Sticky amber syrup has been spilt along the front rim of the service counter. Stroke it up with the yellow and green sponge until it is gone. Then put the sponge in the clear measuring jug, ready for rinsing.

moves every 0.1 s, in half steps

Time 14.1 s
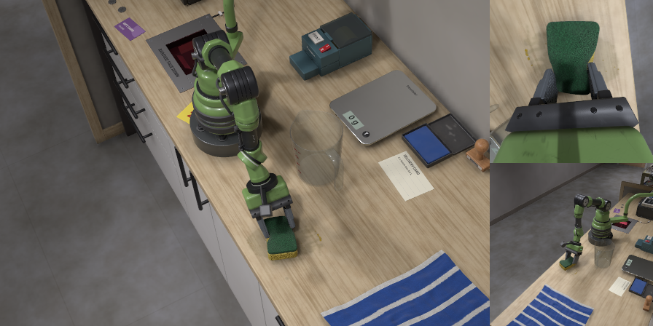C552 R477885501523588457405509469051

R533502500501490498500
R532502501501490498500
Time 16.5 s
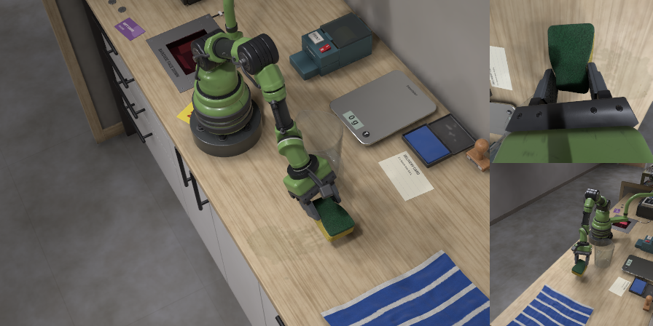C552 R503871503534590472423509437050

hold
hold
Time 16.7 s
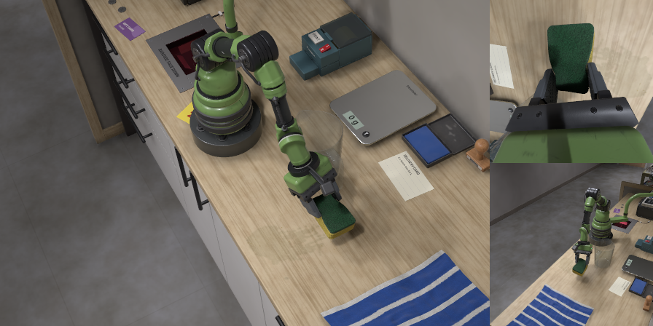C552 R503870504533590472423509437050

hold
hold
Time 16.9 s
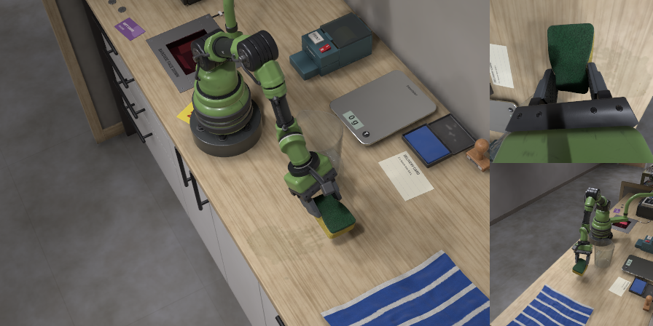C552 R503870504533590472423509437050

R500492500501498498500
R501482503501496498500
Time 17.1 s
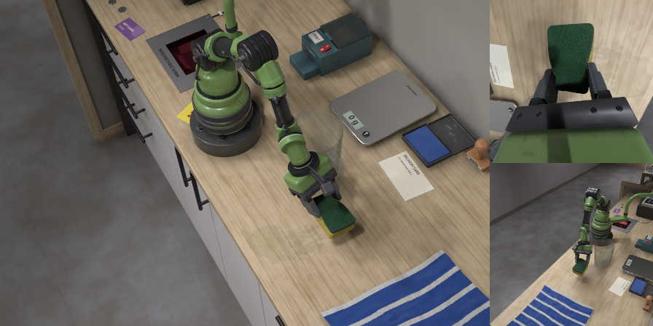C552 R503869504533590473423509436050

R502466508504494498500
R501456513504492498500
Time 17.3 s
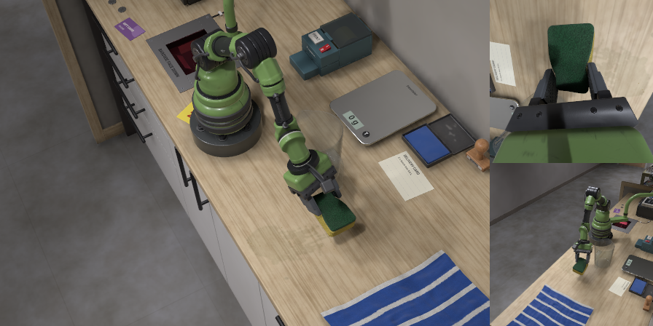C552 R503867504535590474424510435050

R502446515506492499500
R499444516507492500500
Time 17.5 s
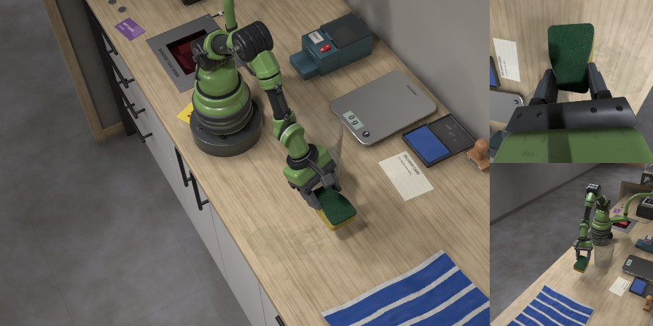C552 R503863505536590476426511434050

R500442519510490504500
R498438522512490507500
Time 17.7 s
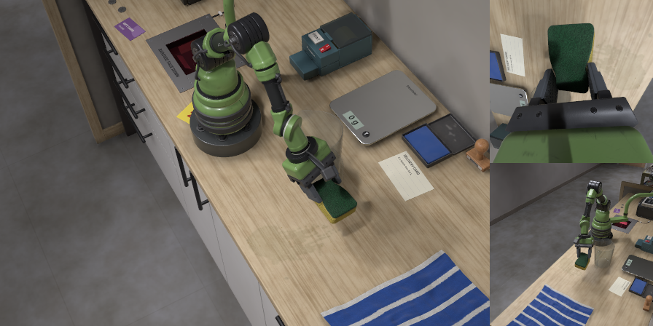C552 R504858507536591479428513432050

R497436524511490512500
R494428532514490518500
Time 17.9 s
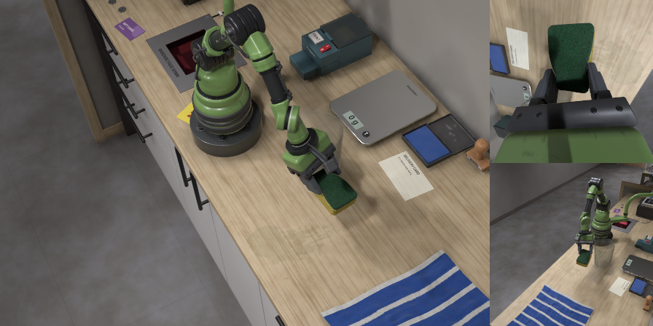C552 R504852509535592483430514430050

R494422543519492531500
R491418556522492537500
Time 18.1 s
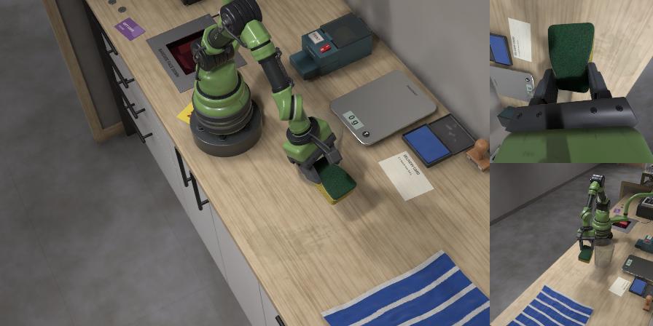C552 R503846512529595489431513429050

R490424565523494543500
R489436574523494543500
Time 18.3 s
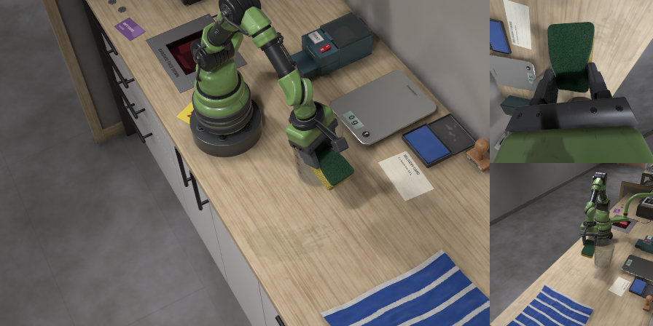C552 R502839517518598495431509428050

R489450585524494544500
R492468596526492542500
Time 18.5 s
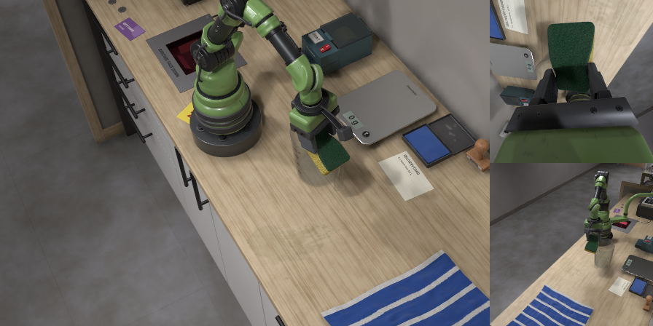C552 R502834524505600502431505427050

R492484603527492540500
R494514603526492538500
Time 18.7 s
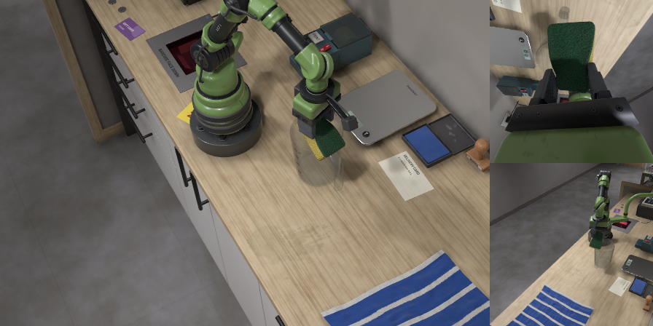C552 R501832532493599509433502426050

R495550594525494532500
R496584571518494523500
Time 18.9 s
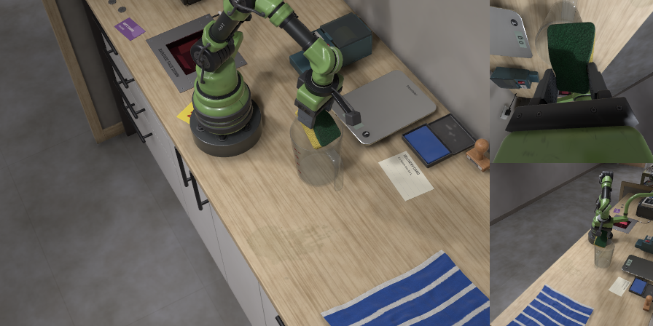C552 R500835540483597515434500425050

R497604543
R497604519506498506500
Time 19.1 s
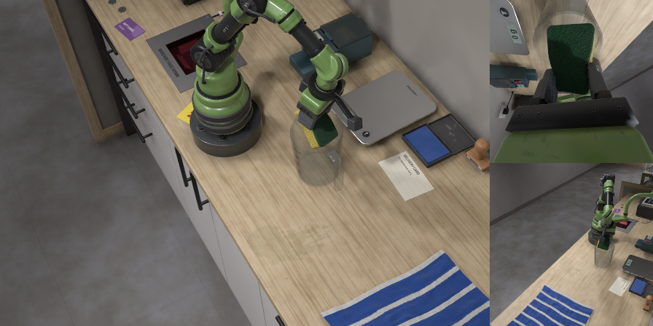C552 R500843545478596519435500424050

R500594507
R501582503
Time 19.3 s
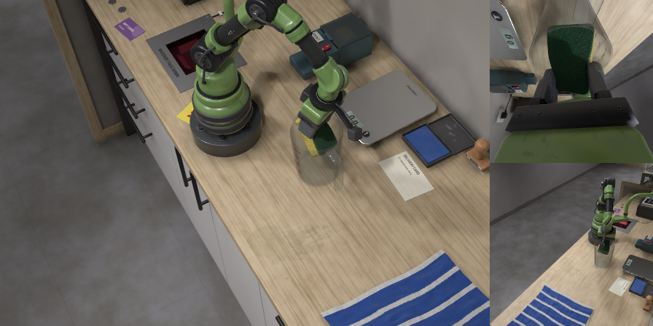C552 R500852546476595520435500424050

R500574500
R500562500
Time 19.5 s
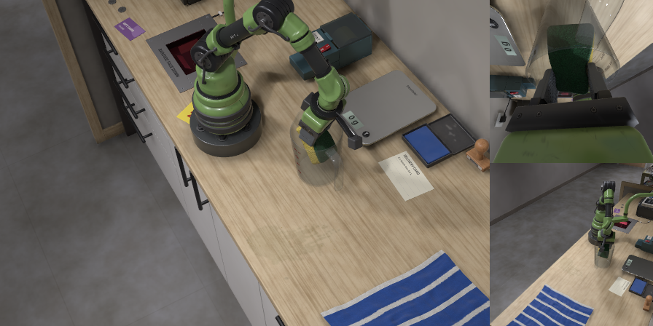C552 R500858546476595520435500424050

R500546500
R500530500
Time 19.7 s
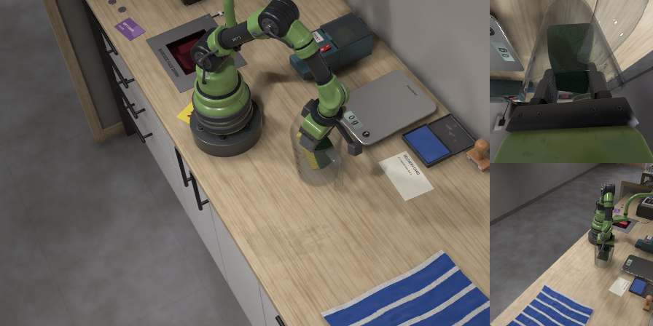C552 R500863546476595520435500424050

hold
hold
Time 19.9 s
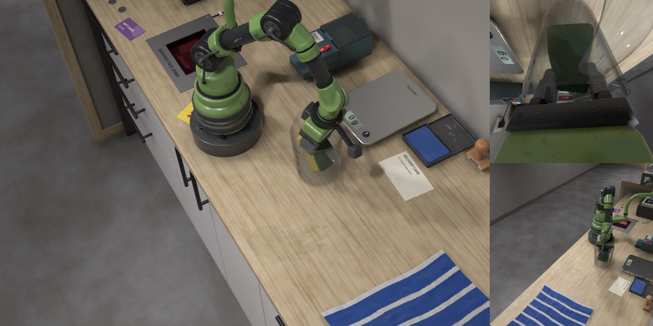C552 R500865546477595520435500424050

hold
hold
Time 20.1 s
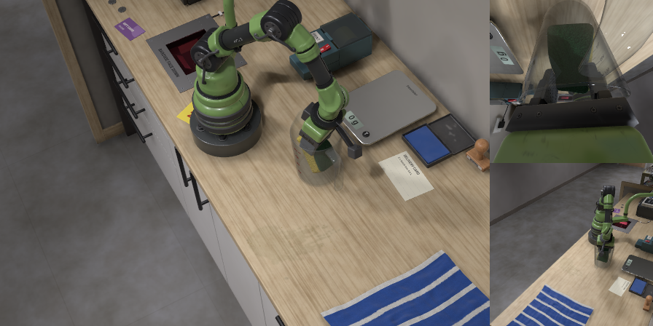C552 R500865546477595520435500424050

R500500500500500500518
hold
